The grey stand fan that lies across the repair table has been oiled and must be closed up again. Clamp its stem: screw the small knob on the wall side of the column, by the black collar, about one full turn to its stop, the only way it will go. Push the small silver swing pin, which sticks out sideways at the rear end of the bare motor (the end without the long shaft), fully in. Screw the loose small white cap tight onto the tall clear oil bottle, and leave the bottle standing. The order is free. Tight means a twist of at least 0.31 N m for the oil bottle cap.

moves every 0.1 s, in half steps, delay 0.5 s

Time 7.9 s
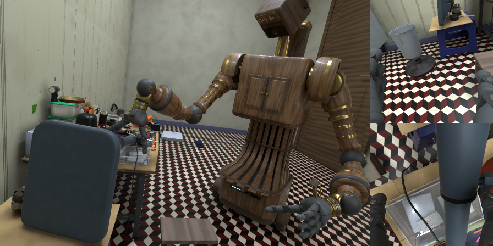C512 R453572450481597488403483518126t500424645i523603629m500574647r477603629e517545518 L589591389405519475483532593127t500576645i523426647m500426647r477426647e696561470

R494510486
R494514490
R493516492
R493516492m500498501
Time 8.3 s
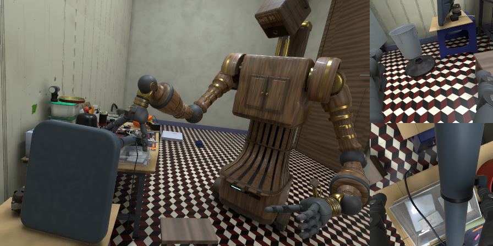C512 R453569447480597487403482518126t500424645i523603629m500574646r477603629e517543515 L590591389405519475482532593127t500576645i523426647m500426647r477426647e696561470

R495510487m500497501
R501496485
R513474506m500498501
R521460535498500499500m500500501
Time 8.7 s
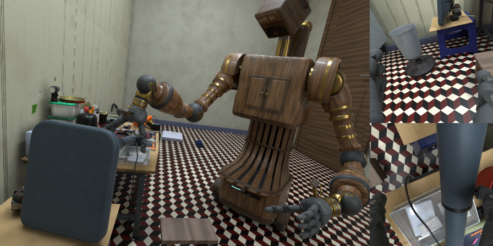C512 R452569444479597487403481517126t500424645i523603629m500576646r477603629e517541513 L590591389405519475482532593127t500576645i523426647m500426647r477426647e696561470

R515480550m500501500
R506510552
R495536538
R489544522
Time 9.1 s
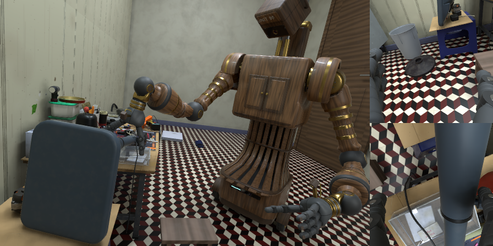C512 R452570441480597487403482516126t500424645i523603629m500574647r477603629e517540512 L589591389405519475483532593127t500576645i523426647m500426647r477426647e696561470

R491530509
hold
hold
hold
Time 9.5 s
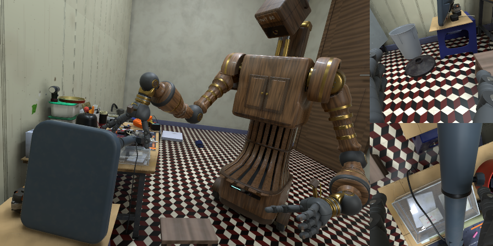C512 R455568451480597486403482516126t500424645i523603629m500574647r477603629e517546520 L589591389405519475483532593127t500576645i523426647m500426647r477426647e696561470

R497496487
R496494476
R501490480
R504486491
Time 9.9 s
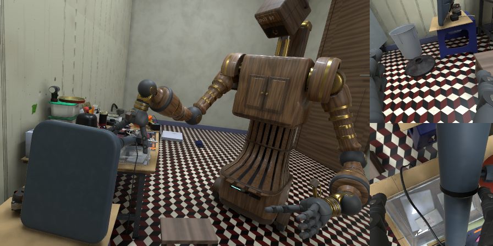C512 R453573453481597486403483516126t500424645i523603629m500574647r477603629e517547522 L589591389405519475483532593127t500576645i523426647m500426647r477426647e696561470

R504482488m500499500
R503482486
R502488483
R500494482
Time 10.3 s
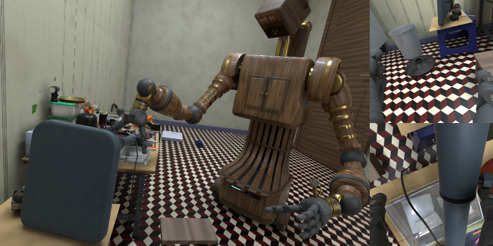C512 R453573450481597487403483517126t500424645i523603629m500575646r477603629e517545519 L589591389405519475483532593127t500576645i523426647m500426647r477426647e696561470

R498500481
R495504482
R494508486
R495512488
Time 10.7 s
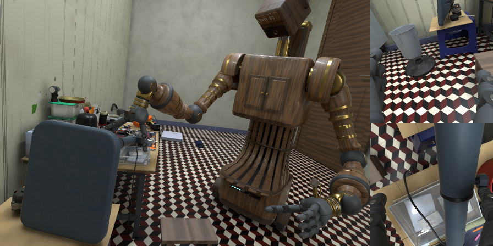C512 R453569448480597487403482518126t500424645i523603629m500574646r477603629e517544517 L590591389405519475482532593127t500576645i523426647m500426647r477426647e696561470

R495516493m500499501
R493516492
R495510487
R498496486
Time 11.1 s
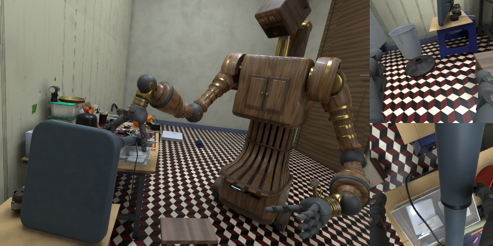C512 R453569444480597486403482517126t500424645i523603629m500574646r477603629e517542514 L589591389405519475482532593127t500576645i523426647m500426647r477426647e696561470

R510474507
R522458533
R525462553
R522470555m500501500
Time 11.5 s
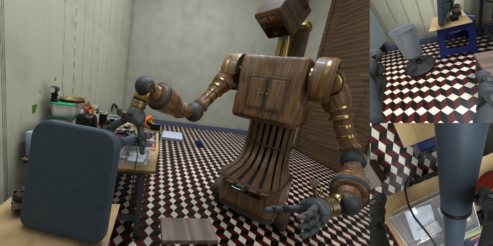C512 R452571442480597487403482516126t500424645i523603629m500574647r477603629e516540512 L589591389405519475483532593127t500576645i523426647m500426647r477426647e696561470

R512484535
R503494513
R501500503
hold
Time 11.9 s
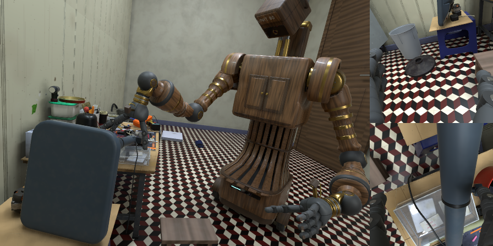C512 R455564447480597486403482516126t500424645i523603629m500573647r477603629e517543515 L589591389405519475483532593127t500576645i523426647m500426647r477426647e696561470

R497496501500502500500t500504500m500495500
R475482505498520504500t500512500m500487500
R448464510495540506500m500489499
R426448515490558511500t500510499m500491499
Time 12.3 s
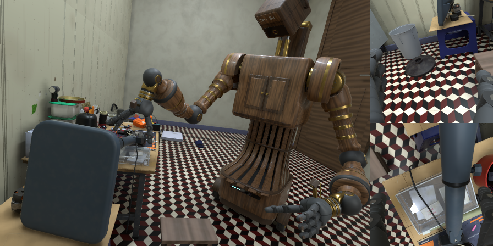C512 R457562452480597486403483516126t500424645i523603629m500575647r477603629e517545518 L589591389405519475483532593127t500576645i523426647m500426647r477426647e696561470

R411440518488570512500t500508499m500490499
R399440524485576513500t500507500m500489500
R395444526482580513500t500506500m500488500
R391452531479580514500t500506500m500488500
R388460532479580514500t500507500m500488500
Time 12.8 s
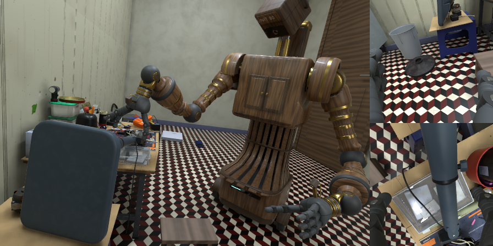C512 R449557453475596488409480537110t500435645i523603629m500562647r477603629e512540517 L589591389405519475482532593127t500576645i523426647m500426647r477426647e696561470

R393474536480576513500t500508500m500488500
R400484540481570511500t500509500m500488500
R410498542483564512500t500509500m500488500
R423512542484556510500t500509500m500488500
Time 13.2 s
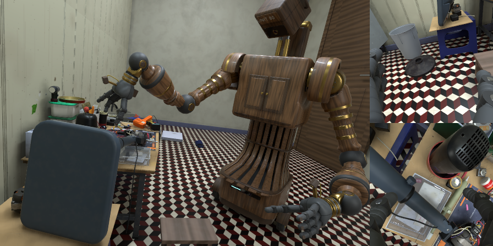C512 R426544459461592496447481583090t500442645i523603629m500550647r477603629e501527516 L589591389405519475482532593127t500576645i523426647m500426647r477426647e696561470

R451538531490538506500t500509500m500494500
R475554519496520504500t500509500m500495500
R492540507496508503500t500511500m500496500
R499514502t500512500
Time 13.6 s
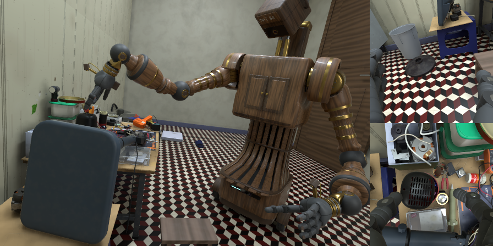C512 R403539468455589508502492600067t500450645i523603629m500536647r477603629e493511514 L589591389405519475482532593127t500576645i523426647m500426647r477426647e696561470

Rt500512500
R501500498t500503499m500494499
Rt500511497i500497502m500482494r500497502
R500504500t500504499i500499500m500497499r500499500
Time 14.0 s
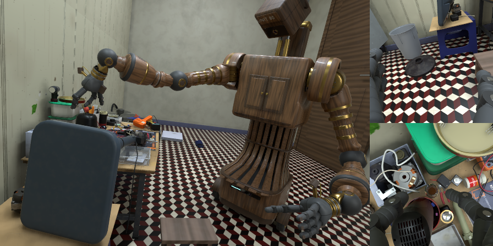C512 R394548474454588513527499596049t500460645i523603629m500527647r477603629e491506515 L589591389405519475483532593127t500576645i523426647m500426647r477426647e696561470

R501522498t500511498i500497502m500491497r500497502
R501544498t500500501i500502498m500510503r500502498
R500548500i500502499r500502499
R500540500t500499501m500508502
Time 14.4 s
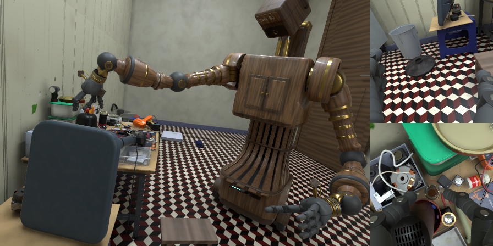C512 R394548474454588513527500596034t500470645i523603629m500522646r477603629e491507515 L589591389405519475483532593127t500576645i523426647m500426647r477426647e696561470

R500530500
R500524500
R500514500
hold
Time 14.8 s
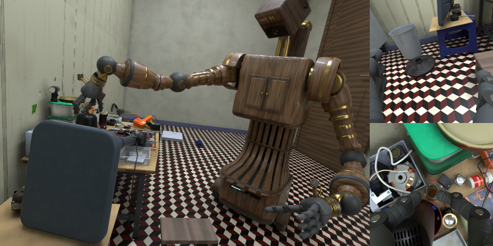C512 R394555474454588513527500596022t500477644i523601630m500517645r477601630e491508515 L589591389405519475483532593127t500576645i523426647m500426647r477426647e696561470

hold
hold
hold
hold
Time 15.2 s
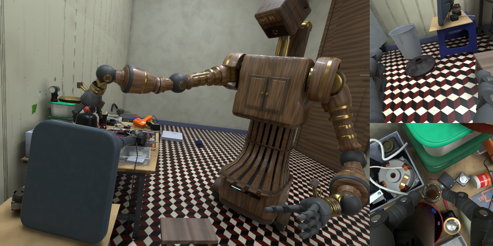C512 R394561474454588513527500596028t500476645i523603629m500522646r477603629e492508514 L589591389405519475483532593127t500576645i523426647m500426647r477426647e696561470

R499498502
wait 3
Rt500504500m500496500
hold
Rt500504500
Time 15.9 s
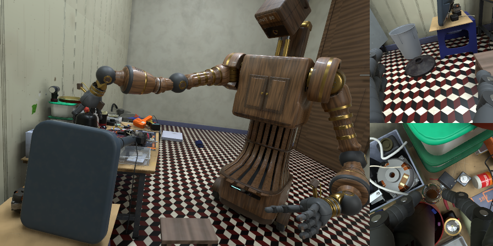C512 R394561474454588513527500596028t500476645i523602629m500522646r477602629e492508514 L589591389405519475483532593127t500576645i523426647m500426647r477426647e696561470

Rt500504500m500496500
Rt500504500m500496500
Rt500504500
Rt500504500m500496500
Rt500504500m500496500
Rt500502500m500496500
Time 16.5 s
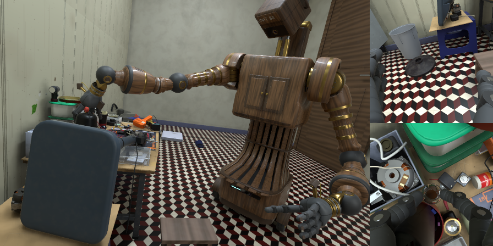C512 R394561474454588513527500596021t500480645i523602629m500519646r477602629e492508514 L589591389405519475483532593127t500576645i523426647m500426647r477426647e696561470

Rt500509496i500499501m500486494r500499501
Rt500519491i500496503m500471484r500496503
Rt500527485i500493506m500462474r500493506
Ri500494505m500463475r500494505
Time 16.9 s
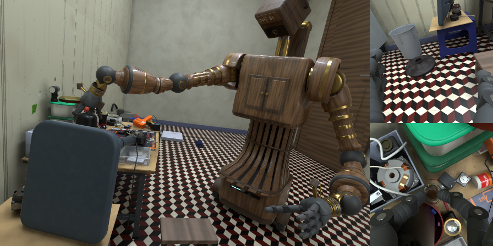C512 R394561474454588513527500596013t500484645i523602629m500515646r477602629e492508514 L589591389405519475483532593127t500576645i523426647m500426647r477426647e696561470

Rt500526485i500494505m500462475r500494505
Rt500526486i500494505r500494505
Ri500494504r500494504
hold
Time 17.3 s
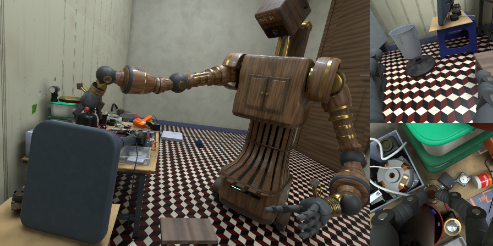C512 R394561474454588513527500596009t500486644i523600632m500512646r477600632e492508514 L589591389405519475483532593127t500576645i523426647m500426647r477426647e696561470

R500494500i500496502r500496502 L500496500
R500488500i500495503r500495503e501488498 L500488500e500490500
R499476502i500494503r500494503e501474498 L502478501e500478500
R500466500i500494503r500494503e501464498 L502468501e499466502
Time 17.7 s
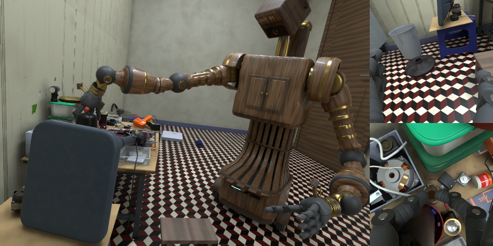C512 R394561474454588513527500596008t500487644i523593637m500513645r477593637e492508514 L589591389405519475483532593127t500576645i523426647m500426647r477426647e696561470

R502458501e500462500 L500458500e500460500
R502448501i500495502r500495502e500460500 L500450500e503456499
R499446502e500458500 L500448500e505456498
R500454500e500458500 L500454500e503458499
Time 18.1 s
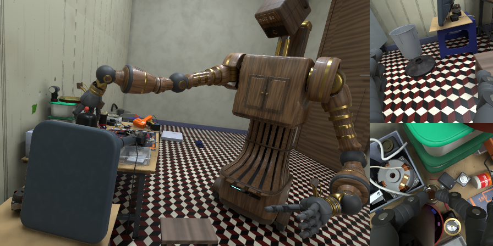C512 R394559474454588513527500596008t500487644i523587641m500513645r477587641e492505514 L589589389405519475483532593127t500576645i523426647m500426647r477426647e696558470

R500458500e501460498 L500458500e500460500
R500460500e501460498 L500458500e500460500
R500460500e501460498 L500460500e500460500
R502458501e501462498 L500460500e500460500
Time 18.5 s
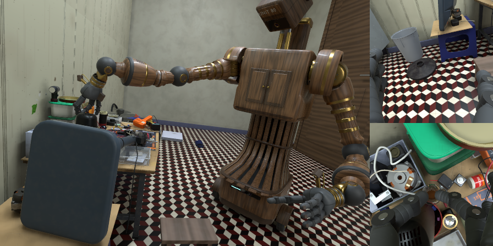C512 R394549474454588513527500596008t500487644i523580644m500513645r477580644e491496514 L590579389405519475483533593127t500576645i523426647m500426647r477426647e697549469

R502458501e501462498 L500458500e500460500
R500460500e501460498 L500460500e500460500
R500460500e501460498 L500460500e500460500
R500458500e501460498 L500458500e500460500
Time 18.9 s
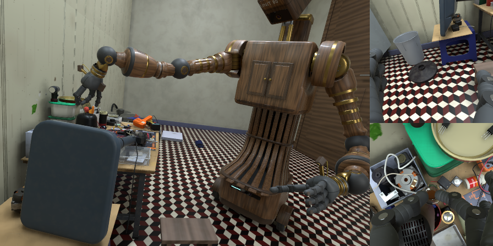C512 R393540474454588513527500596008t500487644i523579644m500513645r477579644e491487514 L590570389405519475483532593127t500576645i523426647m500426647r477426647e697540469

R502460501e501460498 L500458500e500460500
R500458500e501460498 L500460500e499460502
R500458500e501460498 L500460500e500460500
R500460500e501460498 L500462500e499460502
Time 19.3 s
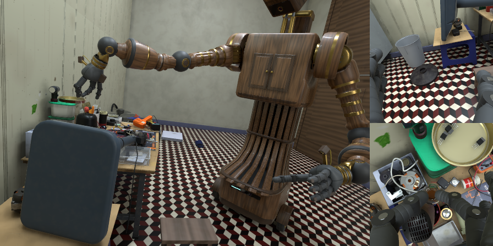C512 R393531474454588513527500596008t500487644i523579644m500513645r477579644e492478514 L590561389405519475483532593127t500576645i523426647m500426647r477426647e697531469

R502460501e501460498 L501460503e499460502
R502462501e501460498 L499462502e499460502
R500470500e501458498 L500470500e495462502
R500482500e501470498 L500482500e495476502
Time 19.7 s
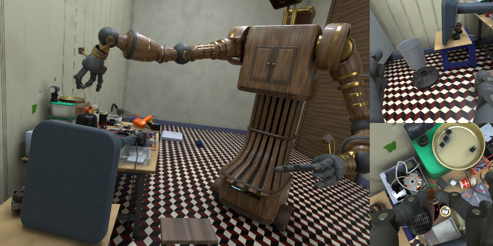C512 R393522474454588513527500596008t500487644i523579644m500513645r477579644e492469514 L589552389405519475482532593127t500576645i523426647m500426647r477426647e697522469

R500492500
R500498500502500501500
hold
hold
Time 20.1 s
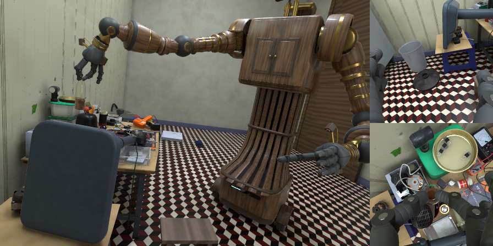C512 R394514474454588513527500596008t500487644i523579644m500513645r477579644e492460514 L589544389405519475483533593127t500576645i523426647m500426647r477426647e696514470

hold
R512490490496496496500 Lt500495500i500505500m500505500r500505500
R527484478494490490500 Lt500488500i500512500m500512500r500512500
R537480469493486488500 Lt500488500i500512500m500512500r500512500
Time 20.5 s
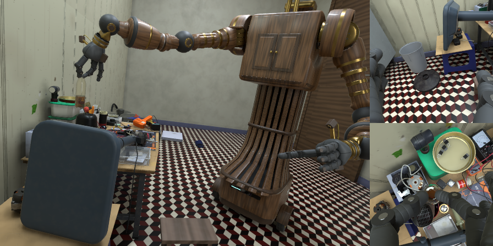C512 R394513474453587513527500596008t500487644i523579644m500513645r477579644e492459514 L589543389405519475482532593127t500576645i523426647m500426647r477426647e696513470

R545478462492482485500 Lt500490500i500511500m500511500r500511500
R560482456489474481500 Lt500493500i500511500m500511500r500511500
R572488453487466480500 Lt500494500i500511500m500511500r500511500
R585504455487458482500 Lt500494500i500511500m500511500r500511500
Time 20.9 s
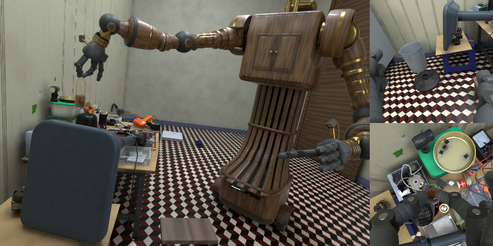C512 R395512472455589511525501597008t500487644i523579644m500513645r477579644e492462515 L589543389405519475483532593126t500573645i523429647m500429647r477429647e696513470

R590522458485452486500 L498500504504500500500t500493500i500511500m500511500r500511500
R593544466486450488500 L490512520530502503500t500492499i500511500m500511500r500511500
R594560473485450490500 L479524539555502505500t500491499i500510500m500510500r500510500
R595572480484452492500 L473530545569502505500t500491500i500505500m500505500r500505500
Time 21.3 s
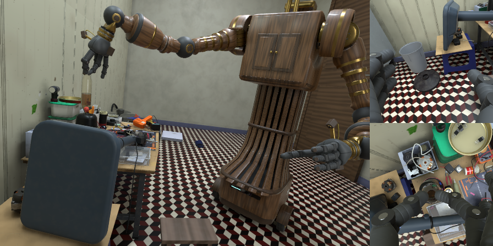C512 R407508463465594498509506599008t500487644i523579644m500513645r477579644e495469516 L589543389405519475483532593099t500561646i523444647m500444647r477444647e696513470

R591578487483456494500 L473530549572500502500t500490500i500503500m500503500r500503500
R590580493481460497500 L475532550574500499500t500490500
R589580497480462499500 L473534549575498497500t500495499i500505499m500505499r500505499
R590578502479464498500 L474532547575496493500t500499500i500501500m500501500r500501500
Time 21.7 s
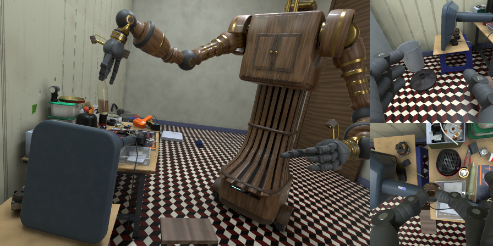C512 R427515454479595478474517595008t500487644i523579644m500513645r477579644e502486523 L588545392405521479483517597079t500553645i523457647m500457647r477457647e694514471

R594574504479466498500 L474532547574494490500t500496500i500502500m500502500r500502500
R598568509476470499500 L473530549573492487500t500497500i500499500m500499500r500499500
R601562508476472499500 L475530550574492485500i500499500m500499500r500499500
R605556509474472498500 L475530550576490482500
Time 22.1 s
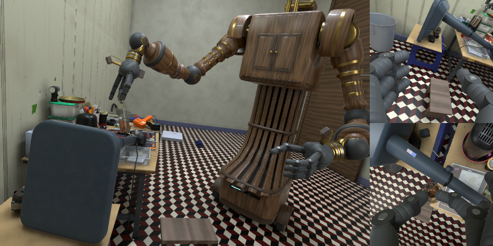C512 R447532451491591461446529579008t500487644i523579644m500513645r477579644e512501535 L582552403404528493483464591065t500543645i523461647m500461647r477461647e687517475

R607552509473474500500 L474532547575488479500
R610548512473478500500 L473530549572486476500
R610542512473480500500 L475530550572484471500
R611540515474484503500 L475530550571482468500
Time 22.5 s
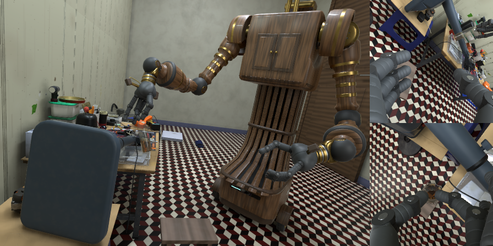C512 R469547451502584445429540558008t500487644i523579644m500513645r477579644e525513549 L576560415407536506474422557060t500540645i523463647m500463647r477463647e679520478

R613540516474488503500 L476530548571480466500
R613542520477490502500 L476530548570478463500
R608542525480494504500 L475530550569476460500
R606542530484500505500 L474528552566474457500
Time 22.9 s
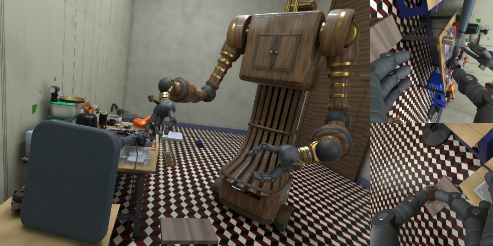C512 R493558453513571431420549535008t500487644i523579644m500513645r477579644e541520561 L571567426413544520456410504060t500540645i523462647m500462647r477462647e670522481

R599540534486502506500 L474530552562474457500
R584534533488504505500 L464538545548478466500
R563526527493504505500 L455546538533484474500
R535514515496502503500 L456542530516492486500
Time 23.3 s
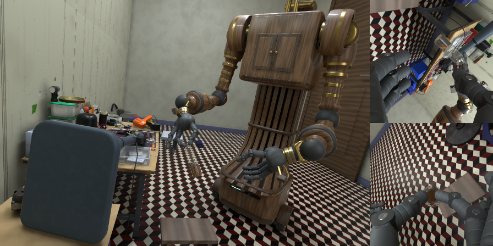C512 R518567456518559421416551519008t500487644i523579644m500513645r477579644e562522571 L566574437421552533438437453060t500540645i523462647m500462647r477462647e660523485

L463534522504496496500
L466528519
L471524517
L484512510
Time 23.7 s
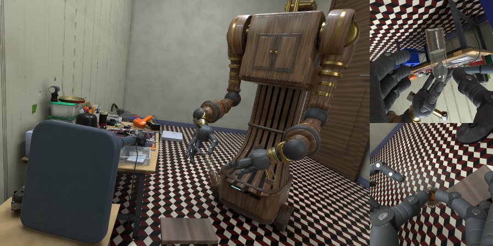C512 R538575463513552415414548516008t500487644i523579644m500513645r477579644e582519577 L559583448430558543438481424060t500540645i523462647m500462647r477462647e649522487

L495502502
hold
hold
Lt500496500i500504500m500504500r500504500
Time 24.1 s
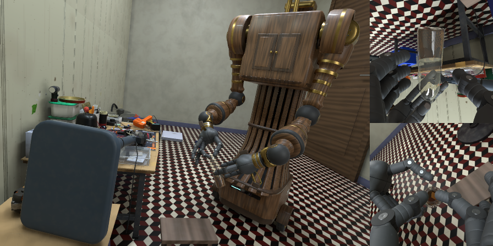C512 R540576464512551415414548516008t500487644i523579644m500513645r477579644e583519578 L550590453432559543439487422060t500540645i523462647m500462647r477462647e642521487

Lt500495500i500505500m500505500r500505500
Lt500495500i500505500m500505500r500505500
Lt500495500i500505500m500505500r500505500
Lt500495500i500505500m500505500r500505500
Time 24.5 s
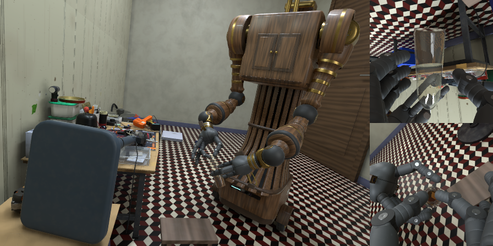C512 R540576464513551415414548516008t500487644i523579644m500513645r477579644e583519578 L549591454432559543439487422060t500540645i523462647m500462647r477462647e641521487

Lt500495500i500505500m500505500r500505500
Lt500495500i500505500m500505500r500505500
Lt500495500i500505500m500505500r500505500
Lt500495500i500505500m500505500r500505500
